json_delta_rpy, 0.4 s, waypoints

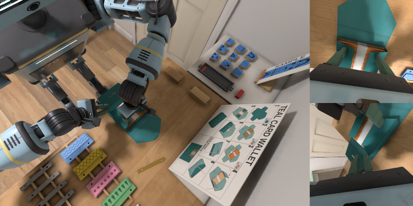R 412 0 844, 0 73 -68, 67 -50 -54, 14. L 511 74 823, 0 -1 -100, 0 -100 1, 88. Base. Camera 716 -82 1510, -23 35 -91, 72 68 8

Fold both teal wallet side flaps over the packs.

{"right": {"position": {"x": -32.1, "y": -20.0, "z": -9.3}, "rotation": {"roll": -6.0, "pitch": -22.4, "yaw": 24.3}, "grip": 0.00}, "left": {"position": {"x": 0.0, "y": 0.0, "z": -0.4}}}
